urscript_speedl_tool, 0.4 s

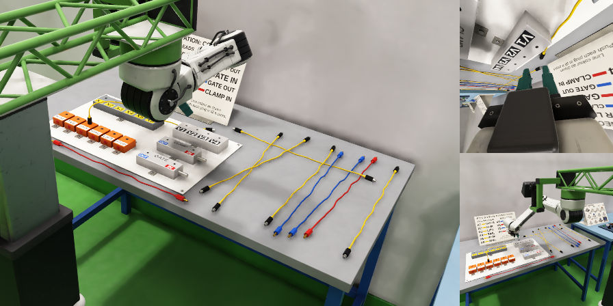R -84 851 1648, 55 81 21, -36 1 93, 26. Base. Camera 1813, 4 53 85, 100 -8 0

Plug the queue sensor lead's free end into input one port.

speedl(in_tool([0.031, 0.020, 0.056, -0.17, -0.19, -0.21]), a=5)
rq_move(186)
set_base([0.000, 0.000, 0.000])
